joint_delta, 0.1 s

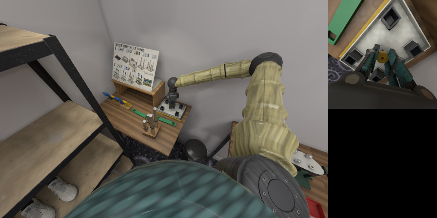R joints 106 58 51 106 90 63 -23, 694 -371 65, 0 -1 -100, 93 -37 1, 25. Torso joints 708. Base. Head -25 48. Camera 122 -34 754, 61 -28 -74, -41 -91 0

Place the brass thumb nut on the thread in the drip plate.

R499500499500500499515493 E500500
